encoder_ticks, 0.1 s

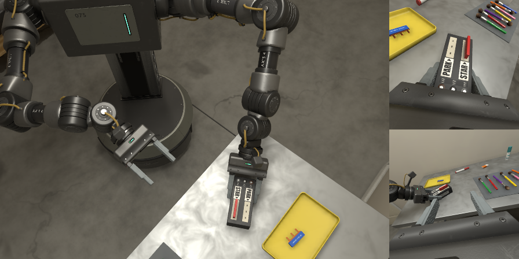R joints 82 4 -69 87 -34 -39 -88, 663 174 146, 68 68 -28, 71 -70 0, 76. L joints -55 136 24 92 -5 -4 -56, 717 399 20, 75 -21 -62, -27 -96 0, 65. Torso joints 554. Camera 1009 271 1026, -46 0 -89, 7 100 -3
2985,2089,1262,3035,1666,1606,1044,76,1424,3590,2325,3096,1992,2000,1413,65,554

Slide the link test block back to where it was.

2985,2090,1262,3036,1666,1606,1044,76,1427,3589,2321,3094,1966,1959,1452,55,554
